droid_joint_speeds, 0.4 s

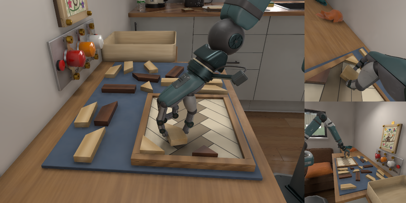R joints 0 32 118 -9 5, 601 20 54, 3 5 -100, 100 -7 2, 22, tips 15 21 124, 15 71 125, 6 45 64. Torso joints 578. Base. Camera 773 446 382, -24 -85 -48, -96 28 -2

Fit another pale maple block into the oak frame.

[-0.04, 0.04, 0.01, -0.06, -0.57, 0.93, 0.000, 0.000, 0.000, 0.000, 0.000, 0.000, 0.000, 0.000, 0.000, 0.000, 0.000, 0.000, 0.000]
